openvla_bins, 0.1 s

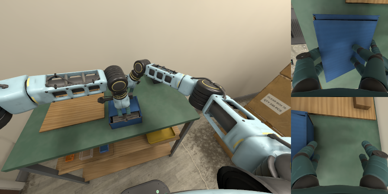R -140 -44 672, -57 48 67, -19 -87 46, 104, tips 19 -60 131, 19 60 131, -19 60 131, -19 -60 131. L -106 61 538, -4 55 84, -23 -82 53, 52, tips 19 36 131, 19 -32 131, -19 -31 131, -19 36 131. Base. Head -15 47. Camera 522, 0 -68 -73

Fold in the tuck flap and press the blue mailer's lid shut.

128 128 128 128 128 128 237 128 128 128 128 128 128 128 128 128 128 128 128 128 127 127 131 127 128 117 128 129 128 128 126 127 128 127 128 128 130 128 128 128 128 128 128
